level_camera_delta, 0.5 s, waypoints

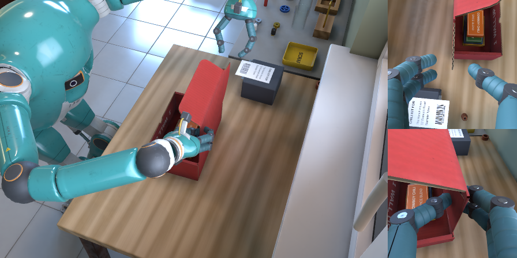R 19 821 648, 44 53 73, 88 -11 -46, 0, tips 0 -8 142, 12 10 145, -12 10 144. L 110 765 907, -18 82 -55, -95 1 32, 42, tips 0 30 145, 12 -29 146, -12 -29 146. Base. Camera 1000, 0 78 63, 100 0 0

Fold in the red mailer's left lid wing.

R500504500500500501499t500522486i500480490m500480490 L498509494500500500492t500496500i500504500m500504500 B501500500
